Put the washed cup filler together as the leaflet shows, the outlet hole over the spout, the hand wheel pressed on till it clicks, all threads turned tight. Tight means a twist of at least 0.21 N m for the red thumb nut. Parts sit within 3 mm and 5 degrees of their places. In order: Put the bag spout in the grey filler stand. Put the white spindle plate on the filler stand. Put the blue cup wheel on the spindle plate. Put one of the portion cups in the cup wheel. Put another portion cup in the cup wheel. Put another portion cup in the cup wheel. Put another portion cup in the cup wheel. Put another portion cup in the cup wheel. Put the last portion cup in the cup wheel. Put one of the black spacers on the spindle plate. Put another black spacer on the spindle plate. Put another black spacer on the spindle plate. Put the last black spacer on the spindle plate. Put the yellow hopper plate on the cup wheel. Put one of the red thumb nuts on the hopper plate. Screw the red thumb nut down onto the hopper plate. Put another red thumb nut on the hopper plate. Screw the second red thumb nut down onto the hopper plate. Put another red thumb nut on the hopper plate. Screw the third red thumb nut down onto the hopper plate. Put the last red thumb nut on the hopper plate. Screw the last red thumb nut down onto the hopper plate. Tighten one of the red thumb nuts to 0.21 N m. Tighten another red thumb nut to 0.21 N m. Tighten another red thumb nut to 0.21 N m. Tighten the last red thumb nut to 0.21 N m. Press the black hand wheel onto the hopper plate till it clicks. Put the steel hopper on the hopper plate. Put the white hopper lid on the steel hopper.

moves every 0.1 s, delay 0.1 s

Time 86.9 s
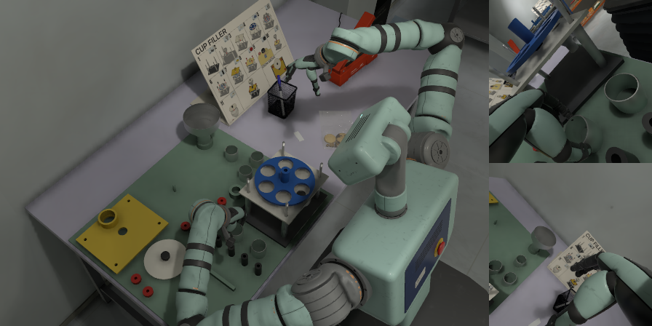C551 R537725500500600499422500563081t513490603i518589604m503590605e628691504 L490798430500600500438500422025t513487604i513436605m505463560e468768342

L503473500500501500500
L504464501500503500500i501511498m500500497
L507458502500508500500
L512454503500513500500e491477521
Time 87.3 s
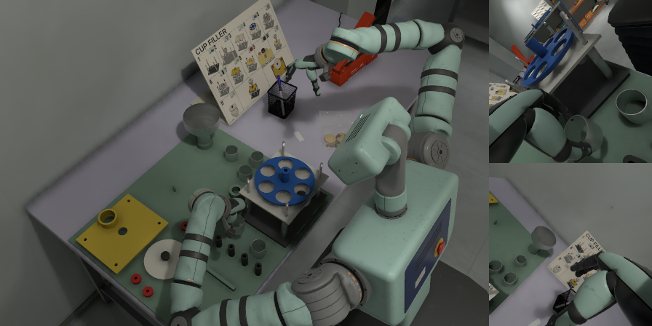C551 R537724500500600499422500563081t513490603i518589604m503590605e628691504 L491786430500600500435500424025t513487605i513436605m505463557e465761344

L517454505500515500500t500489498m500500498
L522457507500515500500
L528462509500515500500
L534466511500515499500m500500498
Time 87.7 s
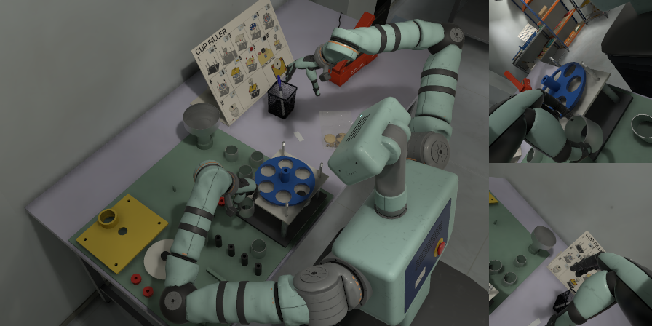C551 R537725500500600499422500563081t513490603i518589604m503590605e628691504 L499767433499600500420499440025t512487604i513436605m505463555e462750354

L539474513500515499500
L541483513500514500500
L538494512500511500500
L532503510501507499500
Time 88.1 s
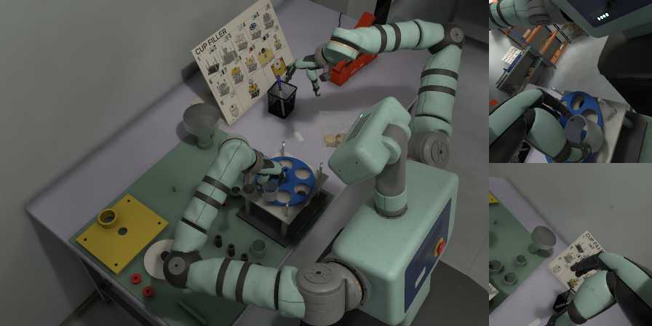C551 R538725500500600499422500563081t513490603i518589604m503590605e628691504 L516758439499600500409499459025t512487604i513436605m505463553e463742371

L520508506501503499500
L510510502
L504506500
hold
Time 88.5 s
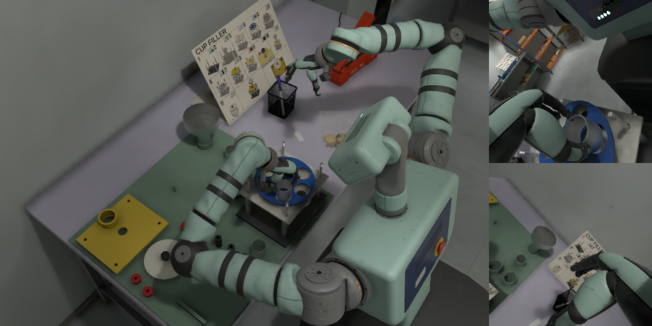C551 R538725500500600499422500563081t513490603i518589604m503590605e628691504 L524762442500600500407500463025t512487604i513436605m505463553e466745378

L500499498
hold
hold
hold
hold
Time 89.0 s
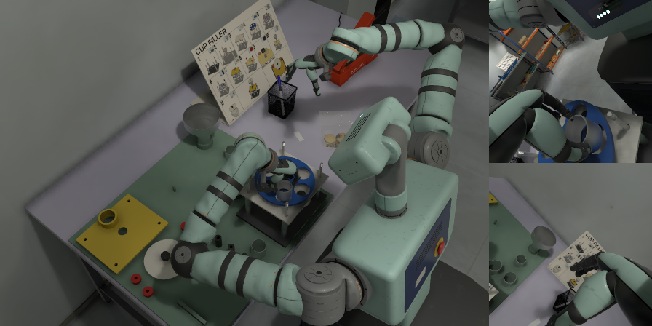C551 R538725500500600499422500563081t513490603i518589604m503590605e628691504 L524762441500600500407500463025t512487604i513436605m505463553e466745378

L500499498
hold
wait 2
L501499499500500501500
L501501499
